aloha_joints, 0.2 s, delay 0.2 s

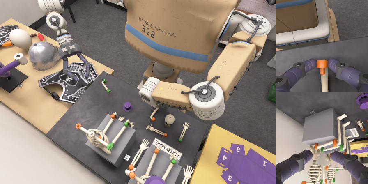R joints 88 81 -88 130 -40 6 -7, 380 -240 251, 40 65 -64, -85 53 0, 28, tips 0 -23 146, 0 22 146. L joints 82 0 -115 94 -67 14 86, 208 85 31, -41 5 -91, 12 99 0, 15, tips 0 17 146, 0 -15 147. Torso joints 523. Base. Camera 610 195 832, -43 -27 -86, -52 85 0
[1.440, -0.001, -2.007, 1.633, -1.167, 0.247, 1.506, 0.12, 0.000, 0.017, 0.146, 0.000, -0.015, 0.147, 1.537, 1.416, -1.542, 2.274, -0.696, 0.104, -0.115, 0.22, 0.000, -0.023, 0.146, 0.000, 0.022, 0.146, 0.523, 0.000, 0.000, 0.000]

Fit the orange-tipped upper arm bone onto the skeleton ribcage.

[1.451, 0.007, -1.998, 1.650, -1.173, 0.251, 1.514, 0.00, 0.000, 0.006, 0.141, 0.000, 0.002, 0.139, 1.540, 1.386, -1.539, 2.252, -0.708, 0.123, -0.090, 0.30, 0.000, -0.028, 0.146, 0.000, 0.028, 0.146, 0.523, 0.000, 0.000, 0.000]
